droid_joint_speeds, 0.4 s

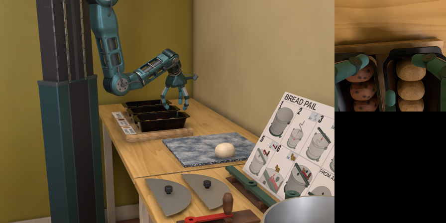R joints -65 2 114 26 -77 146, 187 361 117, -1 10 -100, 22 -97 -10, 77, tips 0 -47 152, 41 24 153, -40 23 152. Torso joints 745. Base. Camera 1064 -1164 529, -51 83 -24, 86 52 -1

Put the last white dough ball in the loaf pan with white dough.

[0.77, 0.02, 0.00, 0.32, -0.36, -0.40, 0.47, 0.000, 0.000, 0.000, 0.000, 0.000, 0.000, 0.000, 0.000, 0.000, 0.000, 0.000, 0.000, 0.000]
